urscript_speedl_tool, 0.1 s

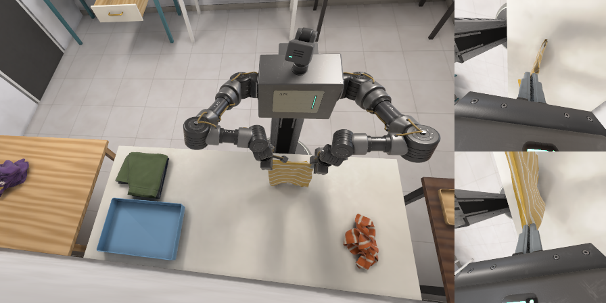R 68 1154 479, 19 97 15, -10 17 -98, 2. L 267 1154 452, -15 97 20, -16 17 -97, 3. Base. Camera 2270, -11 90 43, 99 12 0

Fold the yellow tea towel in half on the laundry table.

speedl(in_tool([0.000, 0.000, 0.000, 0.00, 0.00, 0.00]), a=5) # right
rq_move(248) # right
speedl(in_tool([0.000, 0.000, 0.000, 0.00, 0.00, 0.00]), a=5) # left
rq_move(247) # left
set_base([0.000, 0.000, 0.00])
